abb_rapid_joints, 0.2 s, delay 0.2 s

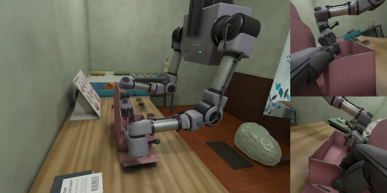R joints 5 -1 98 50 -103 -72, 377 -112 824, -16 21 -96, 7 98 20, 0, tips 15 40 124, 21 52 124, 5 53 126, -12 41 57, -27 38 53. L joints 10 2 79 67 -96 -77, 384 84 793, -25 -46 -85, -14 89 -44, 29, tips 55 -104 74, 30 -143 97, 5 -153 102, -20 -145 97, -44 -122 85. Torso joints 677. Base. Camera 564 726 1256, -29 -91 -31, -96 28 6
T_ROB_R: MoveAbsJ [4.6,-1.2,97.8,49.8,-103.2,-71.5], vmax, fine, tool0;
T_ROB_R: g_MoveTo 0.0;
T_ROB_R: Set_thumb [15.2,39.6,123.7];
T_ROB_R: Set_index [20.9,52.1,123.8];
T_ROB_R: Set_middle [5.0,53.2,126.1];
T_ROB_R: Set_ring [-11.6,40.9,57.0];
T_ROB_R: Set_little [-27.3,38.5,53.1];
T_ROB_L: MoveAbsJ [9.6,2.2,78.5,67.5,-96.5,-76.7], vmax, fine, tool0;
T_ROB_L: g_MoveTo 28.9;
T_ROB_L: Set_thumb [55.2,-104.1,74.1];
T_ROB_L: Set_index [30.3,-143.2,97.1];
T_ROB_L: Set_middle [5.0,-152.8,102.3];
T_ROB_L: Set_ring [-20.1,-144.7,97.4];
T_ROB_L: Set_little [-44.2,-121.8,85.0];
Set_torso [677.5];
Set_base [0.0,0.0,0.0];

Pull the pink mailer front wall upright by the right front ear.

T_ROB_R: MoveAbsJ [4.0,-1.2,98.3,49.7,-102.8,-71.7], vmax, fine, tool0;
T_ROB_R: Set_thumb [17.4,58.7,115.9];
T_ROB_R: Set_index [19.9,44.2,120.6];
T_ROB_R: Set_middle [5.0,40.4,119.1];
T_ROB_R: Set_ring [-11.5,41.4,56.5];
T_ROB_R: Set_little [-27.4,39.8,51.0];
T_ROB_L: MoveAbsJ [7.9,2.0,78.6,66.9,-92.9,-85.7], vmax, fine, tool0;
T_ROB_L: g_MoveTo 29.0;
T_ROB_L: Set_thumb [55.3,-104.0,74.1];
T_ROB_L: Set_index [30.2,-143.5,96.5];
T_ROB_L: Set_ring [-20.2,-144.4,97.6];
T_ROB_L: Set_little [-44.5,-121.8,84.9];
Set_base [-0.1,0.0,0.0];
